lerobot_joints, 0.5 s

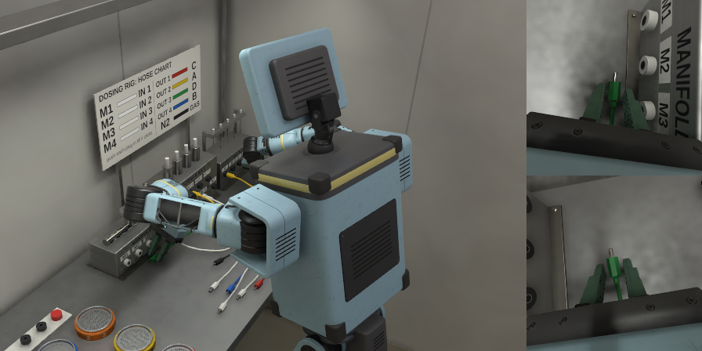R joints 92 31 -102 62 58 -77 109, 618 -366 17, 19 -47 -86, -92 -39 1, 27. L joints 102 25 -118 90 -108 88 -10, 487 244 20, 5 51 -86, 98 13 14, 27. Torso joints 488. Base. Camera -768 1066 1218, 59 -62 -51, -70 -71 4
{"right_j1.pos": 91.8, "right_j2.pos": 30.8, "right_j3.pos": -101.8, "right_j4.pos": 62.0, "right_j5.pos": 57.5, "right_j6.pos": -77.0, "right_j7.pos": 109.0, "right_grip.pos": 25, "left_j1.pos": 101.5, "left_j2.pos": 25.3, "left_j3.pos": -117.9, "left_j4.pos": 89.7, "left_j5.pos": -107.7, "left_j6.pos": 88.2, "left_j7.pos": -10.3, "left_grip.pos": 25, "t1.pos": 488.2, "forward.pos": 0.0, "left.pos": 0.0, "turn_left.pos": 0.0}

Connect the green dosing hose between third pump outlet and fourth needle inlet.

{"right_j1.pos": 91.7, "right_j2.pos": 30.7, "right_j3.pos": -101.8, "right_j4.pos": 62.1, "right_j5.pos": 57.5, "right_j6.pos": -77.0, "right_j7.pos": 109.1, "right_grip.pos": 1, "left_j1.pos": 101.4, "left_j2.pos": 25.2, "left_j3.pos": -117.9, "left_j4.pos": 89.6, "left_j5.pos": -107.8, "left_j6.pos": 88.1, "left_j7.pos": -10.3, "left_grip.pos": 3, "t1.pos": 488.2, "forward.pos": 0.0, "left.pos": 0.0, "turn_left.pos": 0.0}
